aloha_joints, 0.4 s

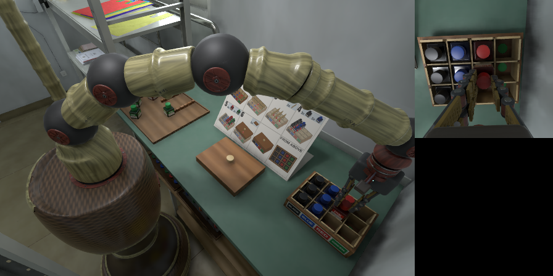R joints 30 51 15 48 0 66 -50, 722 -398 113, 0 0 -100, 34 -94 0, 25. Torso joints 263. Base. Camera 231 -543 715, 23 66 -72, 94 -35 -2
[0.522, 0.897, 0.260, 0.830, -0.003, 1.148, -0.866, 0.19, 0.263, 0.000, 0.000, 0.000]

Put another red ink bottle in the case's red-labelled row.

[0.523, 0.926, 0.275, 0.826, -0.002, 1.109, -0.866, 0.11, 0.263, 0.000, 0.000, 0.000]
